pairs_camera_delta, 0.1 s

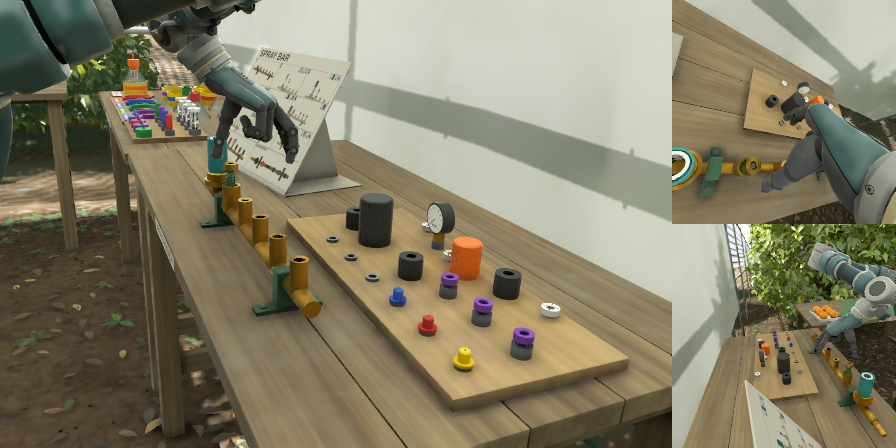R -131 -113 943, -4 94 33, 100 3 1, 96, tips 15 -13 123, 24 106 124, 7 106 125, -10 41 66, -21 39 59. Base. Camera 369, 4 -94 -34

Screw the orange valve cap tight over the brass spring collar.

position x=+5 y=+1 z=-2 rotation rx=+0.0 ry=-0.5 rz=-0.1 thumb thumb_x=+0 thumb_y=+3 thumb_z=+0 index index_x=+0 index_y=-2 index_z=+0 middle middle_x=+0 middle_y=-1 middle_z=+0 ring ring_x=+0 ring_y=+0 ring_z=+0 little little_x=+0 little_y=+0 little_z=+0
